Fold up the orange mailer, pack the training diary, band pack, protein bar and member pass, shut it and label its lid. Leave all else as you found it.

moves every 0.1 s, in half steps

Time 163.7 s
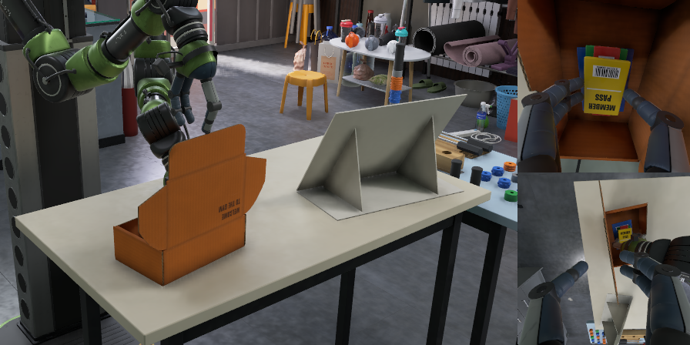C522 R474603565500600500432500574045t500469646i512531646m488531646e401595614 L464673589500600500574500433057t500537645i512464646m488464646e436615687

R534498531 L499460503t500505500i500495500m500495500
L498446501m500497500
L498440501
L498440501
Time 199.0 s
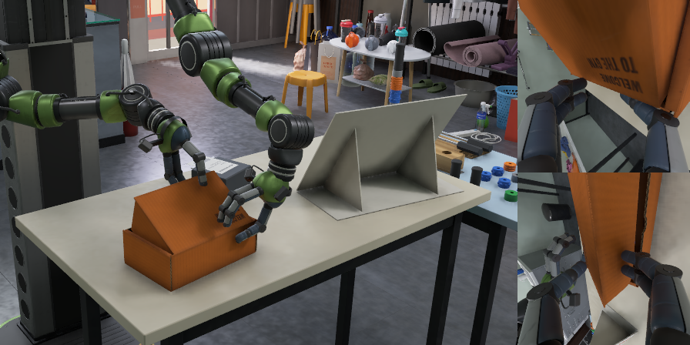C522 R469651600543580458442560556049t500467645i512533647m488532646e349619645 L493665578434560455548580536047t500533646i512468646m488468646e471593663

hold
R500502500501500502500
R504508494509500509500m500499500
R508514490516500515500i500498500
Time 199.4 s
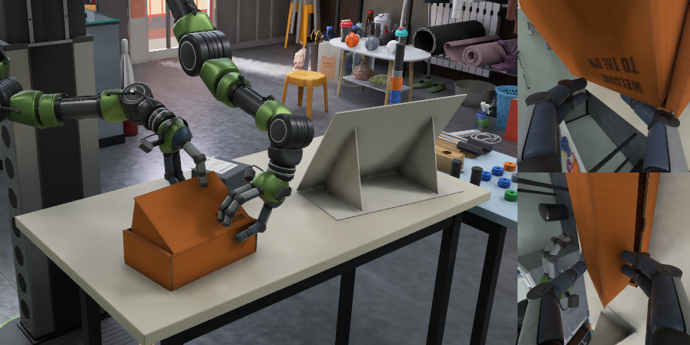C522 R470652600540582460441557557049t500467645i512532646m488532647e350619645 L492665578434560455548580536048t500533646i512468646m488468646e471593663

R506520493516500515500
R500526500511500510500
R492526506508500507500
R491524509508500507500
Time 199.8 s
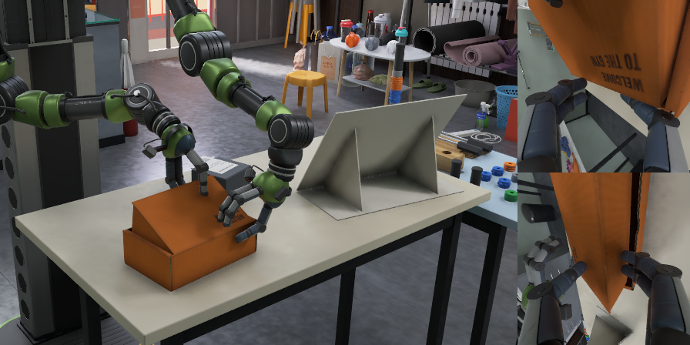C522 R469656600535588466437548561049t500467645i512532646m488532647e354619644 L492665578434560455548580536048t500533646i512468646m488468646e471593663

R491516509516500515500
R493510508523500522500m500499500 Lt500501499
R493504508528500529500
R491504509532500532500
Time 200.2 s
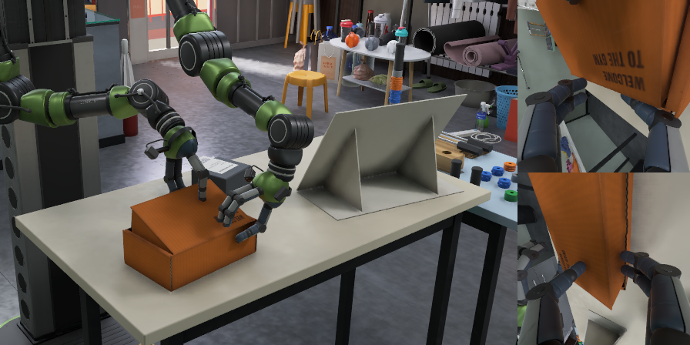C522 R468658602523595478432532566049t500465645i512531647m488532647e358618643 L492665578434560456548580536048t500533645i512468646m488468646e471593663

R494504505532500532500t500502500i500501500 Lt500501500
R495506504532500532500
R496508502529498531500t500503500
R498510501529498531500t500504500 L502496504497504497500t500500501
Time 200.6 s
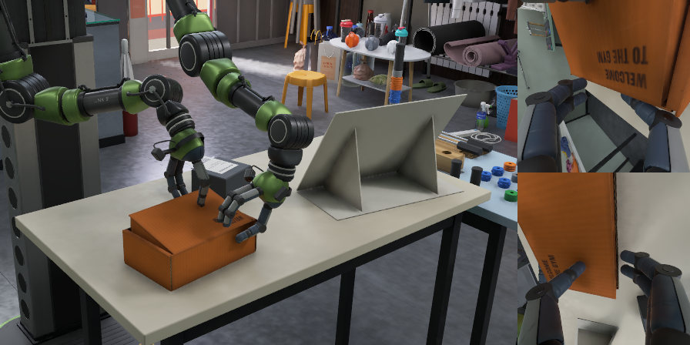C522 R467659603507600494429509569050t500465645i512532647m488532647e368616640 L492665578434560456548580537048t500534645i512468646m488468646e471593663

R502514499530500532500 L522486510481518487500
R503516497529500531500t500504500 L543472522465532476500
R502516499523500522500 L559446539467528480500
R500516500 L557426549
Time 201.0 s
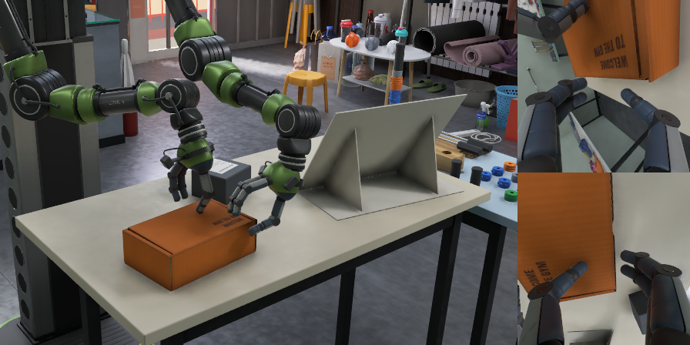C522 R467662602488599511429484569047t500468646i512532647m488532647e378613635 L500660582434560456560578516048t500534646i512468646m488468646e470597668

L540436539492506497500
L517464523
hold
hold
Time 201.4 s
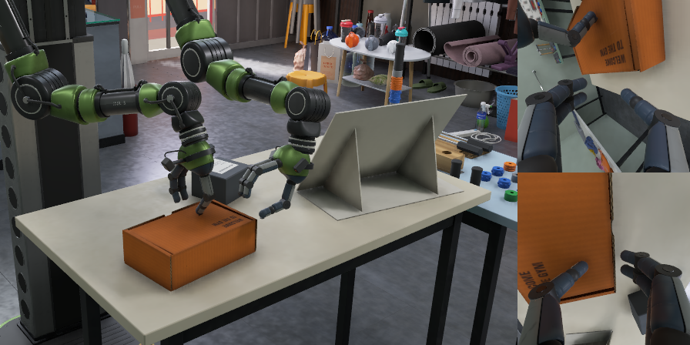C522 R468663603488599512429483568046t500469645i512532647m488532647e379612634 L504654586433560456561578514048t500534646i512468646m488468646e471599672

Rt500499500
hold
hold
L496496500
Rt500498501
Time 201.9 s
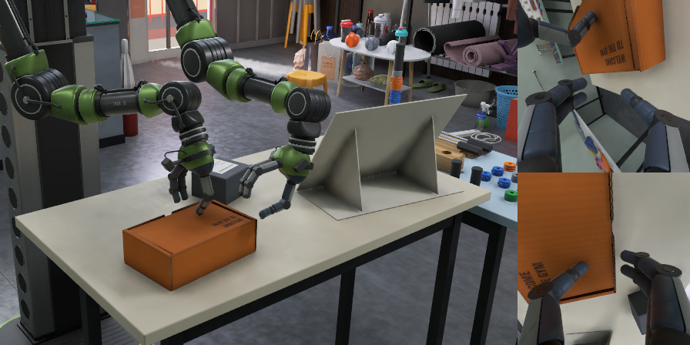C522 R468663603488599512429483568046t500469645i512532647m488532647e379612634 L504654586433560456561578514048t500534646i512468646m488468646e471598672

Rt500498501
Rt500497501
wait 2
R497480499t500502500i500498500m500498500 Lt500495500i500505500m500505500
R496454500t500510498i500493499m500492499
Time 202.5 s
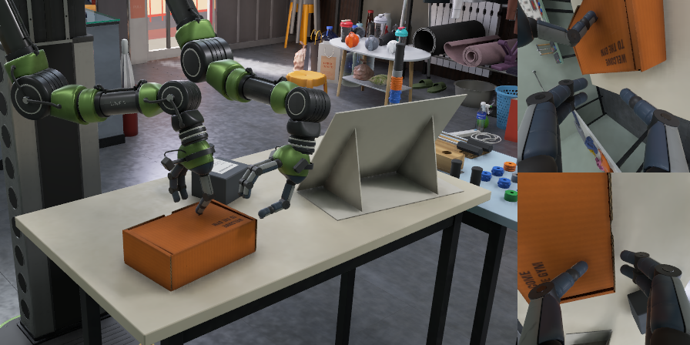C522 R467662603488598512429483568045t500469646i512531647m488531647e379612634 L503654586433560456561578514044t500531646i512470646m488470646e471599672

R484422499t500519495i500486497m500486497 Lt500494500i500505500m500505500
R472410502498504496500t500522492i500483495m500483495 Lt500494500i500505500m500505500
R469432510494518481500t500493502i500503501m500503501 Lt500497499i500501500m500501500
R476466520490538463500 Lt500490497i500508498m500508498
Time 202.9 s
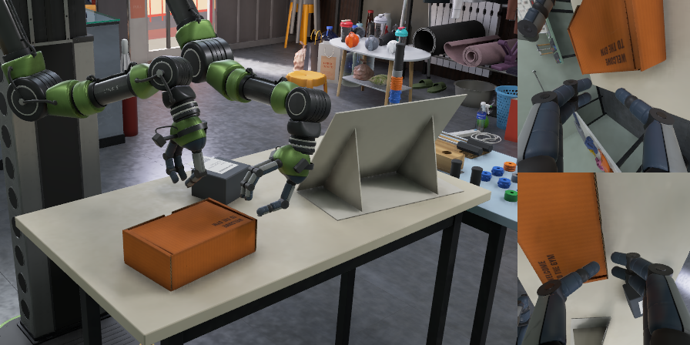C522 R464649603494599511432488573023t500481643i512521645m488521645e377613635 L504654586433560456561578514033t500525645i512475646m488475646e471599672

R481494535487554453500 Lt500496499i500502500m500502500
R484504547489562452500 Lt500491498i500507499m500507499
R484508562493566455500m500502500 Lt500504501i500499501m500499501
R486510570496570458500 Li500498501
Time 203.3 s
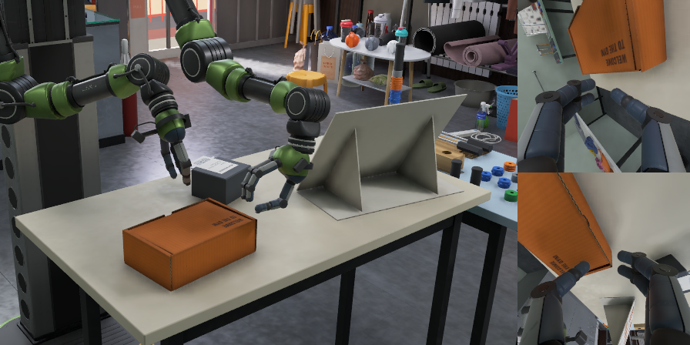C522 R462649611524597501463508592039t500471646i512528646m488527647e361618642 L503654586433560456561578514024t500520644i512479646m488479646e471599672

R485512579501572460500 Lm500497501
R485514584506572460500 Lt500502501
R485514588510570460500
R487514592514570458500
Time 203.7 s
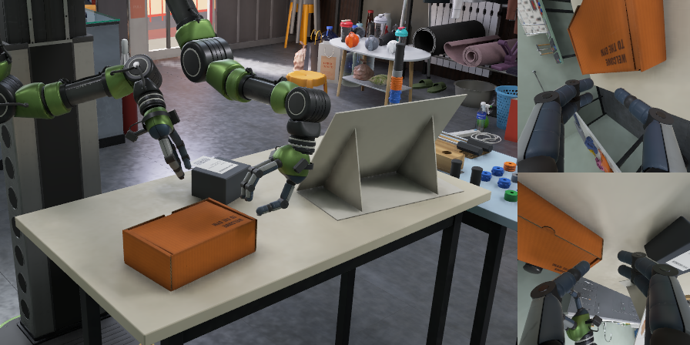C522 R460652625545589490506508599040t500471646i512528646m488528647e352619645 L503654586433560456561578514030t500524645i512477647m488477647e471598672

R486516594518568457500
R487516596521568455500
R487518596524566456500
R487518596528562454500
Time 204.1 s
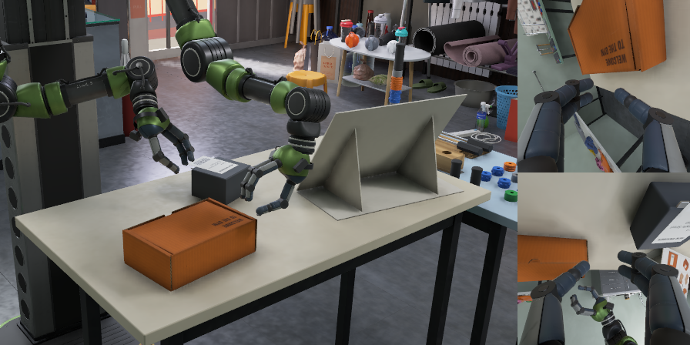C522 R458654641560577479545490589040t500471646i512528646m488528647e349619646 L503654586433560456561578514030t500524645i512477647m488477647e471598672

R487520596531560453500
R487520596532556450500
R487520598536554449500
R487520596538550448500
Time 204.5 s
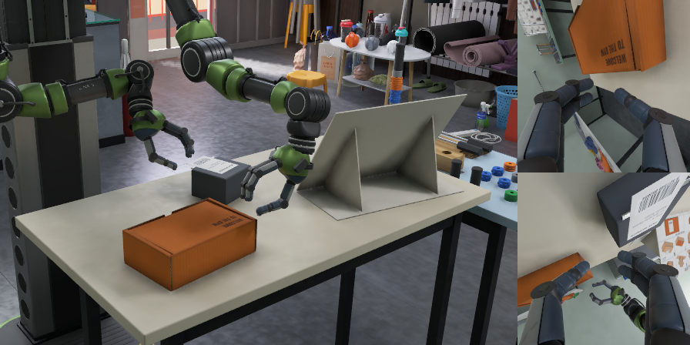C522 R456658658573561469563458565040t500471646i512528646m488528647e350619647 L503654586433560456561578514030t500524645i512477647m488477647e471598672

R488520595541548446500
R489522593542544443500
R491524592544542443500
R491524587547540444500
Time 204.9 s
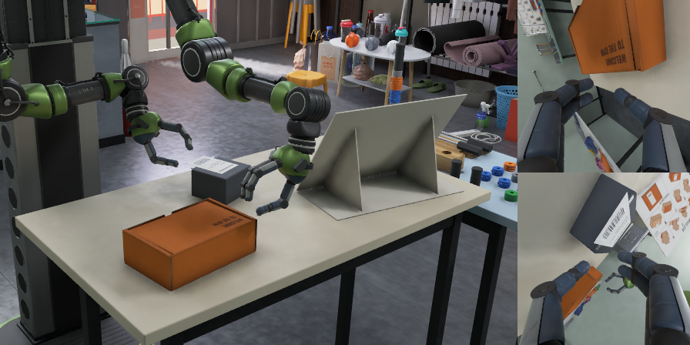C522 R455661671580546462559429539040t500471646i512528646m488528647e351619649 L503654586433560456561578514030t500524645i512477647m488477647e471598672

R494524584549538445500
R496526579551538448500
R501528565553540456500
R505528550552540465500
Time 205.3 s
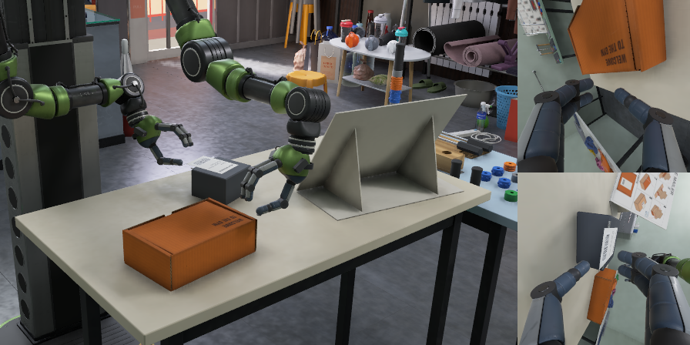C522 R454665686582533453536407498040t500471646i512528646m488528647e353619652 L503654586433560456561578514030t500524645i512477647m488477647e471598671

R506520528539530480500
R504510514522516490500
hold
hold
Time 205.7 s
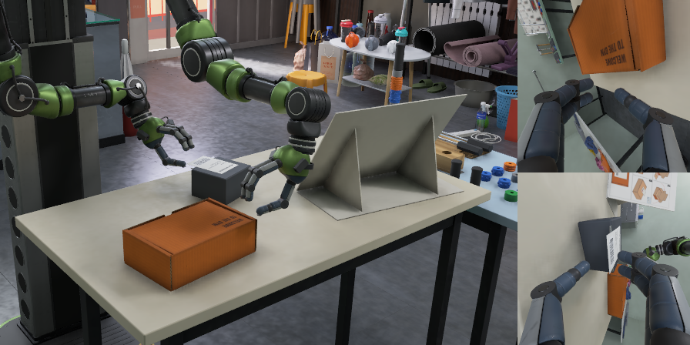C522 R455668688579534449529406482040t500471646i512528646m488528647e355618654 L503654586433560456561578514030t500524645i512477647m488477647e471598671

hold
hold
hold
R517500488t500505500i500495500m500495500
R534502474
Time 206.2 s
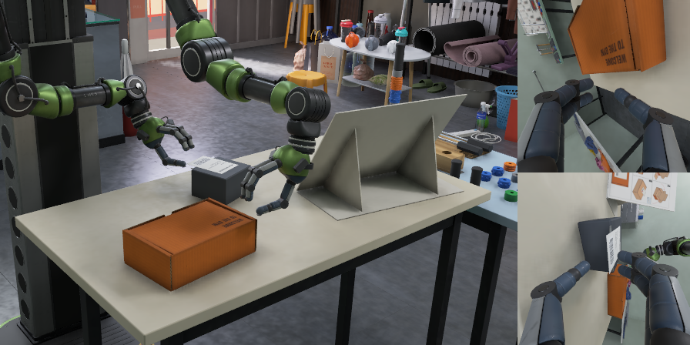C522 R456668688579534449529406482038t500472646i512527646m488527647e355618654 L503654586433560456561578514030t500524645i512477647m488477647e471598671

R547504468t500505500m500495500
R543502469t500505500i500495500m500495500
R530502480t500505500m500495500
R517500488t500505500i500495500m500495500
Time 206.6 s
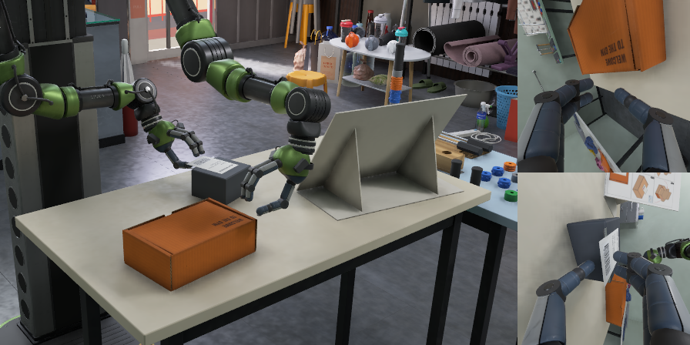C522 R464668683579534449529406482025t500479646i512521646m488521647e358618655 L504654586433560456561578514030t500524645i512477647m488477647e471598671

Rt500505500i500495500m500495500
Rt500505500i500495500m500495500
Rt500505500i500495500m500495500
Rt500505500i500495500m500495500
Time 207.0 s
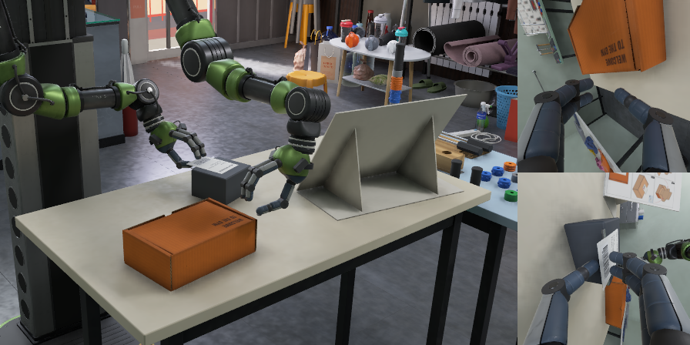C522 R465668682579534449529406482013t500485646i512515646m488515647e358618655 L503654586433560456561578514030t500524645i512477647m488477647e471598672

Rt500505500i500495500m500495500
Rt500505500i500495500m500495500
Rt500505500i500495500m500495500
Rt500505500i500495500m500495500
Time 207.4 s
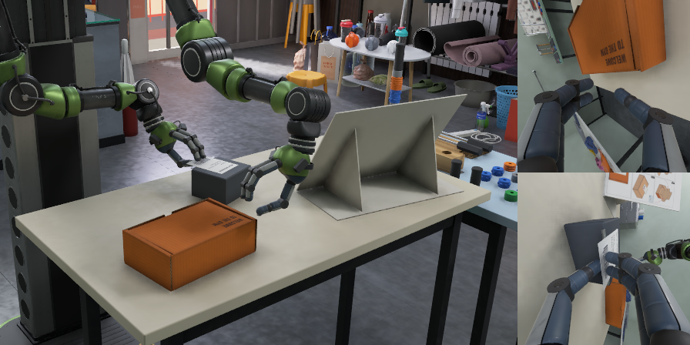C522 R465668682579534449529406482001t500491646i512510647m488509647e358618655 L503654586433560456561578514030t500524645i512477647m488477647e471598672

Rt500504500i500495500m500495500
R497496499t500505497i500497498m500496498
R494486501t500513492i500491495m500490494
R491474504t500521487i500484492m500484491
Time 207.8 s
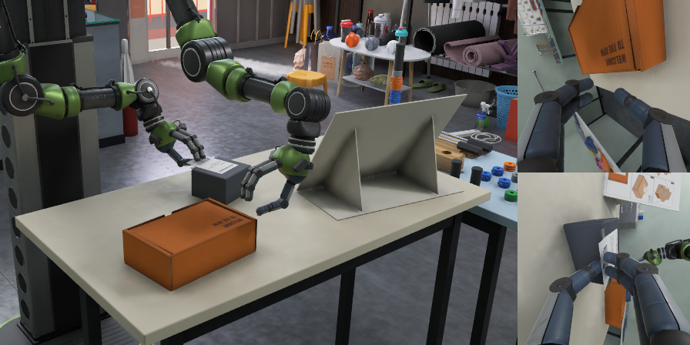C522 R465668682579534449529406482000t500494645i512508646m488508647e358618655 L503654586433560456561578514030t500524645i512477647m488477647e471598672

R485460507t500521487i500482491m500481490
R483448510t500519489m500482491
R483430510
R484414509t500518490i500482491
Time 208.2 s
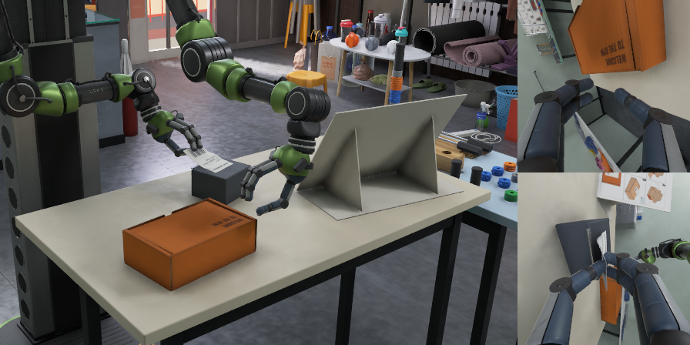C522 R462660684579534450529406482000t500496643i512507646m488507646e357618654 L503654586433560456561578514030t500524645i512477647m488477647e471598672

R486408508
R488416508
R490442507
hold
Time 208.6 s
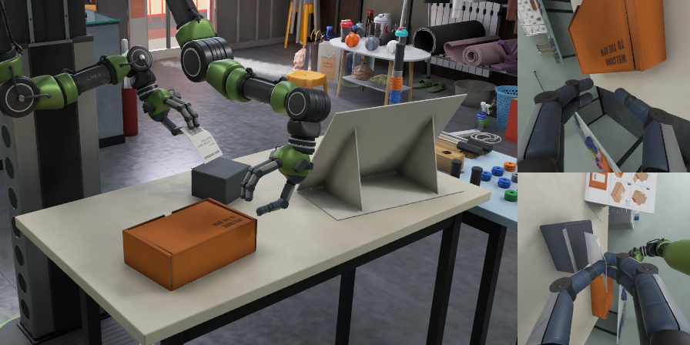C522 R460646685579534450529406482000t500496643i512507646m488506646e356618654 L503654586433560456561578514030t500524645i512477647m488477647e471598671

R496490502
hold
hold
R476488467500504500500
